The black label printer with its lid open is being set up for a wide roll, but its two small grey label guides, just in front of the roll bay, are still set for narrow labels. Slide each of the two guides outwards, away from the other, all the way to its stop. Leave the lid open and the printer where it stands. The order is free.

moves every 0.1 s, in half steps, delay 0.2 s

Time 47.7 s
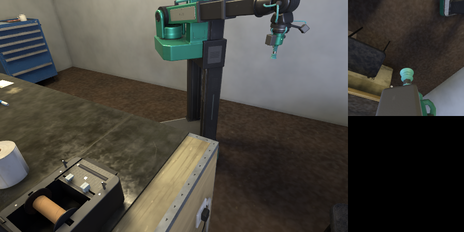C533 R595565454500600500473500596040e581521474

hold
R491500495500498500500
R478500485500496500500
R456500471499492501500
R436498454499488501500
R420500442499486501500
R411500437497484503500
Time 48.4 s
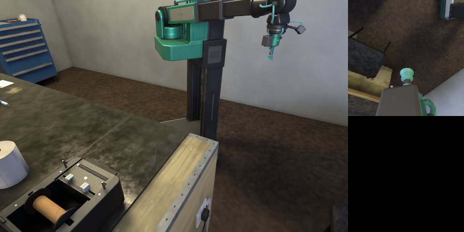C533 R586565448499600499468500595040e574520469

R404500433499484504500
R404500433499484504500
R408502434497484503500
R407502436497482503500
R405500434497482503500
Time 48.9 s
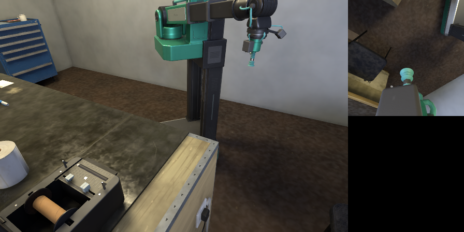C533 R562566431497600498455501589040e554521455

R402502432499482504500
R405502432499484504500
R404502433497484503500
R405504434499484501500
R404504433499482501500
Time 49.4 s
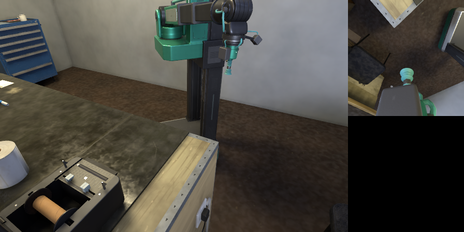C533 R538566414495600496442501581040e534521440

R405504432497482503500
R407504433499484504500
R405504432499484504500
R407504433497484503500
R407504433497482503500
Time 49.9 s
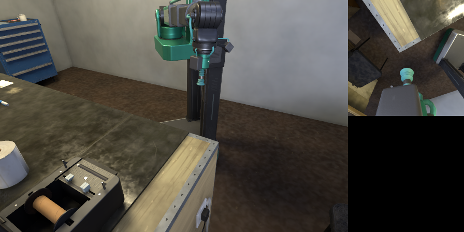C533 R513567396494600494430500571040e513522423

R404506433497482503500
R405508432497484503500
R408508434497484503500
R405508432499482504500
R407510433499484504500
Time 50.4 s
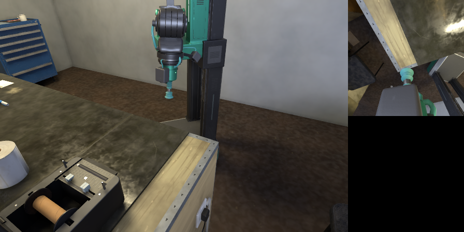C533 R488569379493599491420500560040e492523408

R407512433497484503500
R407514433497484503500
R410514433497482503500
R408516431499482504500
R409520430499484501500
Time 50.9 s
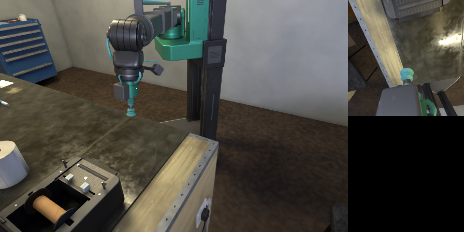C533 R464572361492599488412498547040e470526392

R409524430499484501500
R415532435497484503500
R427538441497484503500
R443536453499488501500
R465532467499492501500
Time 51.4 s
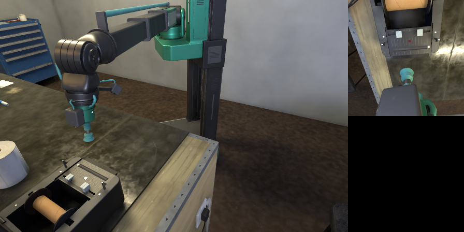C533 R444579345491599486406497534040e454531378

R485524484499494501500
hold
hold
hold
hold
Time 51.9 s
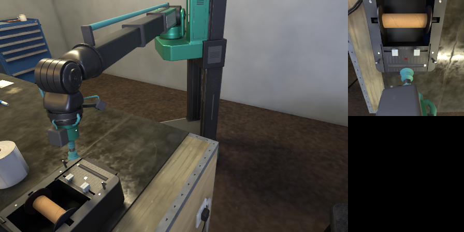C533 R437585339492598485404496529040e446538371

R499502499
R496516496
R493534490
R491550486
R491558486
R494560492501500501500
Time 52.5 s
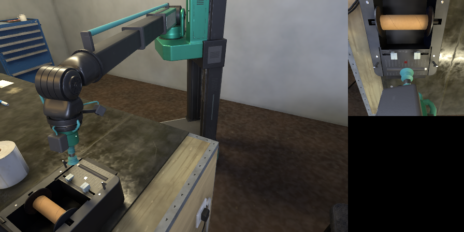C533 R436591338492598485404496529040e445543370

R497552494
R501536496
R503524497
R507512495
R511504494
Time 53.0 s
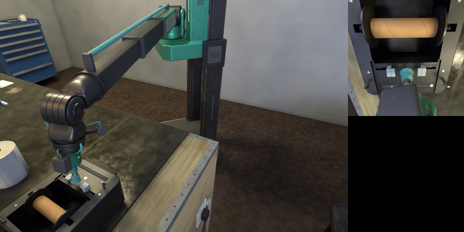C533 R435602336491599485404495529040e444553368

R517500491
R519500491
R522500488
R522500488
R521500489
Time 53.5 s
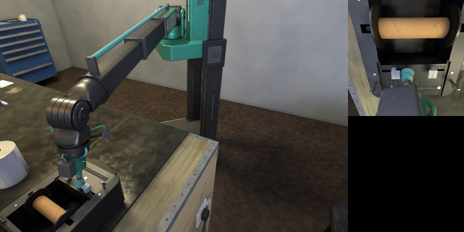C533 R439603334491599485404495529040e448555365

R517500491
R512500492
R507498495
hold
hold
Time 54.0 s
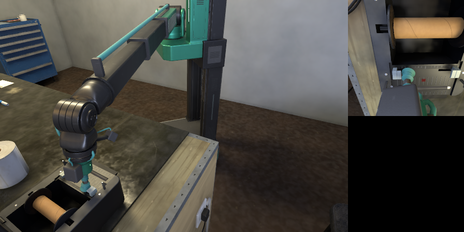C533 R443603331491599485404495529040e451555363

hold
R500500500
R500498500
R494494503
R492488506
R491470510
R493452513
R498434517
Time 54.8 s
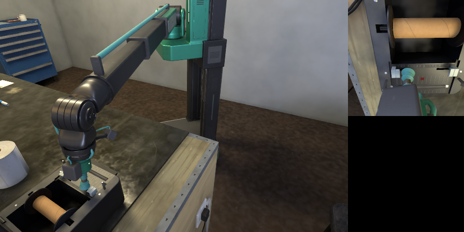C533 R442601332491599485404495529040e450552364

R502420521
R507418525
R508428524
R506446520
R505466515
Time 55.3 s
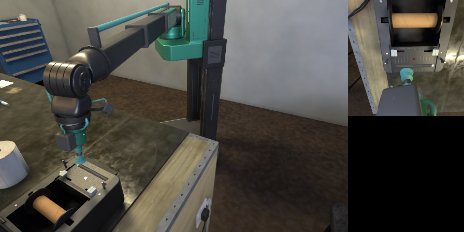C533 R443582338491598485404496529040e451535369

R502484507
R501494501
hold
hold
hold
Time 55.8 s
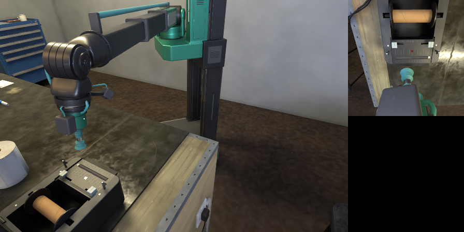C533 R444577339491599485404495529040e452531371

hold
hold
hold
hold
hold
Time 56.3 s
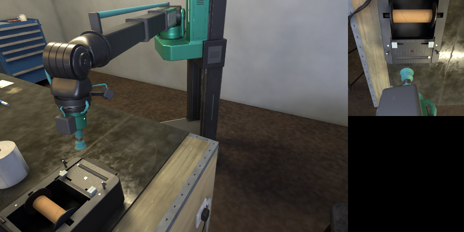C533 R444577339491599485404495529040e452531371

done
